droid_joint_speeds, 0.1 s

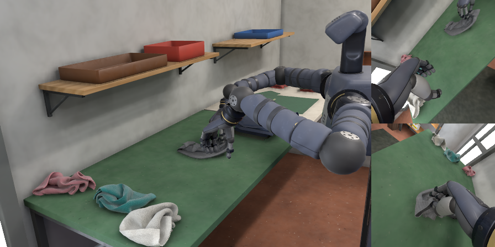R joints 86 52 -93 100 103 -49 -27, 532 -148 62, 1 2 -100, 37 93 3, 0, tips 17 51 119, 26 60 125, 4 57 124, -12 54 122, -27 56 109. L joints 100 80 -85 121 95 -65 7, 459 289 193, 0 0 -100, -82 58 0, 52, tips 15 -13 124, 21 -80 125, 4 -80 125, -13 -81 122, -27 -83 109. Torso joints 607. Base. Camera 271 1321 647, 27 -91 -32, -96 -26 -5

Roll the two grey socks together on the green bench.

[0.24, 0.03, 0.05, 0.18, -0.17, -0.10, 0.58, 1.00, 0.000, 0.000, 0.000, 0.000, 0.000, 0.000, 0.000, 0.000, 0.000, 0.000, 0.000, 0.000, 0.000, 0.000, 0.000, 0.00, 0.01, 0.00, 0.01, 0.00, 0.00, 0.00, 0.46, 0.000, 0.000, 0.000, 0.000, 0.000, 0.000, 0.000, 0.000, 0.000, 0.000, 0.000, 0.000, 0.000, 0.000, 0.000, 0.000, 0.000, 0.000, 0.00]
